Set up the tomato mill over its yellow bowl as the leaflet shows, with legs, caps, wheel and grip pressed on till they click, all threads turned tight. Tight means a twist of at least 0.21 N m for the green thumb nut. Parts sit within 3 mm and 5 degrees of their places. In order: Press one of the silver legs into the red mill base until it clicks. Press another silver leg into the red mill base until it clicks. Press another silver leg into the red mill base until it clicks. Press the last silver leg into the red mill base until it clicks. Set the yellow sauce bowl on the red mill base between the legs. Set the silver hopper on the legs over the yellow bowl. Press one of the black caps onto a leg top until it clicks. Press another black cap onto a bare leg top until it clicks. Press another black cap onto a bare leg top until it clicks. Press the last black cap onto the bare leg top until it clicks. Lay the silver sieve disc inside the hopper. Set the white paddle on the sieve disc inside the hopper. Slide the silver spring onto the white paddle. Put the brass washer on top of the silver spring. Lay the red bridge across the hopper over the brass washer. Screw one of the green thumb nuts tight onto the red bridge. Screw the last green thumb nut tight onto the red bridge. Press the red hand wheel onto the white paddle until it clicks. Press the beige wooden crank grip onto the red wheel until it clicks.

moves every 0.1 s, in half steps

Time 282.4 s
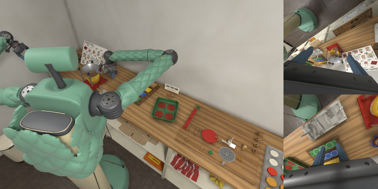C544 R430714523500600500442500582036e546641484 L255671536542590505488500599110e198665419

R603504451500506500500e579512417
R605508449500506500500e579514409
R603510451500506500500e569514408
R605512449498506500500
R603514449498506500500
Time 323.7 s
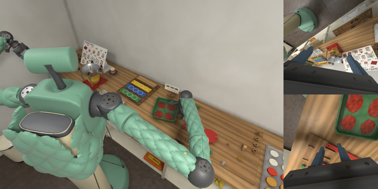C544 R572738427500600500489500599042e558671304 L255671536542590505488500599110e198665420

R579520417e453498443
R579522417e456498450
R575522418e460500459
R575524416e461502461
R573524416e464500466
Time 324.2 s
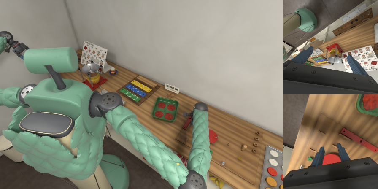C544 R591743407499600500489500599042e546672291 L255671536542590505488500599110e198665420

R573524416e469496471
R572524415e471498473
R572524413500498498500e474500478
R572524413e479504483
R572524411e479508483
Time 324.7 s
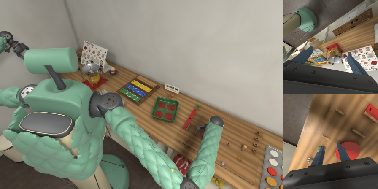C544 R612751382500600500488500599042e538672284 L255671536542590505488500599110e198665421

R570522415e488506491
R570524413e491504494
R571526409e491508494
R568524412e495510497
R562520423e500504500
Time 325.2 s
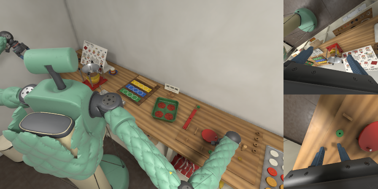C544 R630758359500600501488499599042e536674282 L255671536542590505488500599110e198665421

R550516439e502508502
R533510460
R520506474
R509502488
hold
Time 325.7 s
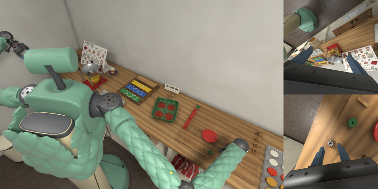C544 R637760351500600500488500599042e536675283 L255671535542591505488500599110e198665421

hold
hold
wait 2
R498500500
R496500499
R498500500
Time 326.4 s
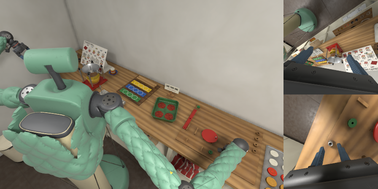C544 R637760352500600500488500599042e536675283 L255671536542591505488500599110e198665421

hold
hold
R498512498
R498526498
R500538500e503516505
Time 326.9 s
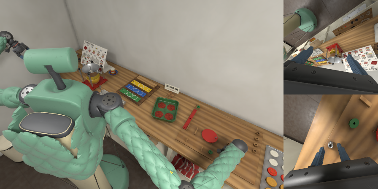C544 R637764352500600500488500599042e536676283 L255671536542590505488500599110e198665421

R500542500e505524507
R500534498
R500522498
R498510498
hold
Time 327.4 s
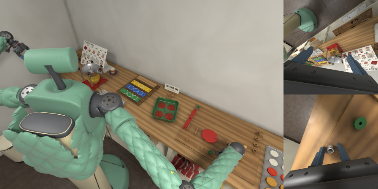C544 R637771352500600500488500599042e537679284 L255671536542591505488500599110e198665421

hold
R500498500500500500460
R500498500500500500460
R500498498500500500460
R500498498500500500460
hold
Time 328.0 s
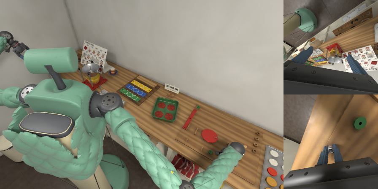C544 R637771352500600500488500599018e537679284 L255671536542591505488500599110e198665421

hold
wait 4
R498484498
R498466502
R490444510e495480493
R478436526500498500500e490484490
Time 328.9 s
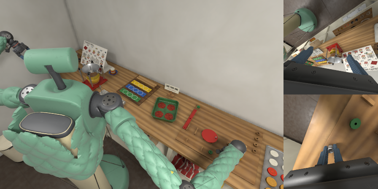C544 R636764353500600500488500599018e537676283 L255670535542591505488500599110e198665421

R456444550500496500500e493484492
R439460573500496500500e497482495
R430470585500494502500e505488503
R428472589502494502500e505492503
R430474587502494500500e509490506
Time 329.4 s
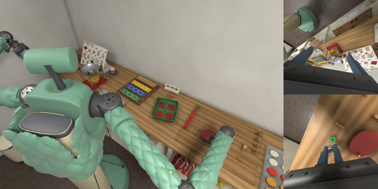C544 R621754371500600500484500599018e536672283 L255671536542591505488500599110e198665421

R430474585500494500500e512494509
R430472585500494502500e521496517
R429474583502494502500e521496517
R428474585502494500500e526494522
R429472583500494500500e527500524
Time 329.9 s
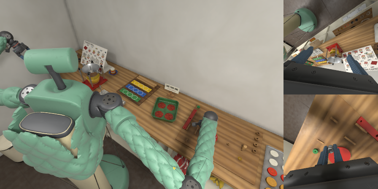C544 R602747394501600500479500598018e541670287 L255671536542591505488500599110e198666421

R427472582500494502500e533502530
R425472582502494502500e536500534
R425476580502494500500e539498539
R425472580502494500500e542498544
R423474580e546496551
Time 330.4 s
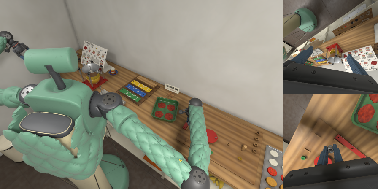C544 R582740417500600500473500596018e551670296 L255671536542591505488500599110e198665420

R421478581500496502500e551498556
R422482577500494500500e550502560
R422482577500494500500e553500567
R420482577502494500500e554496579
R418482576502494502500e555498586
